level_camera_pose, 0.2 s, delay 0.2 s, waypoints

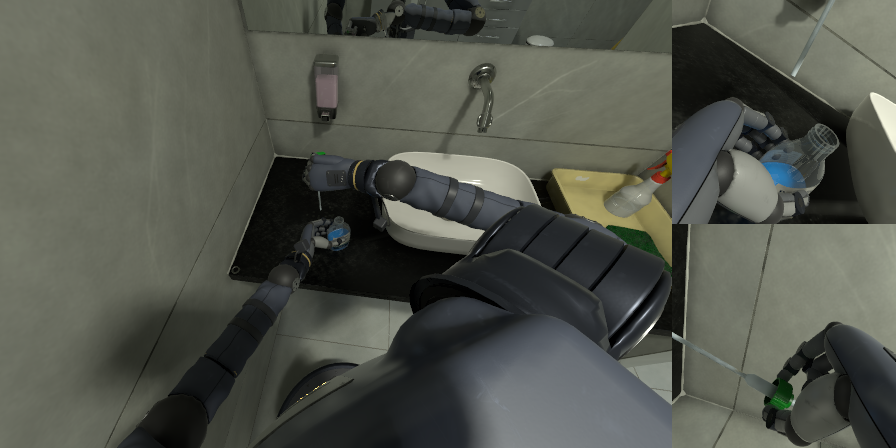R -47 440 468, -30 43 85, -95 -5 -31, 14, tips 16 26 124, 15 65 125, 7 45 63, -10 42 56, -22 41 51. L 3 632 417, 84 37 40, 43 0 -90, 39, tips 16 -17 124, 21 -70 126, 4 -72 125, -13 -71 121, -28 -81 109. Camera 1464, 0 82 57, 100 0 0
R488610367470543585405495469014t500500500i500500500m500500500r500500500l500500500 L501658354584537540543500410039t500500500i500500500m500500500r500500500l500500500

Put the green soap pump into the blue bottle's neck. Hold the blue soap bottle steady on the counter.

R493608363468528590406498467000t502522494i503480493l501499501 L501659354584538540543500410024t500478495i500512497m500505499r500503499l500501500
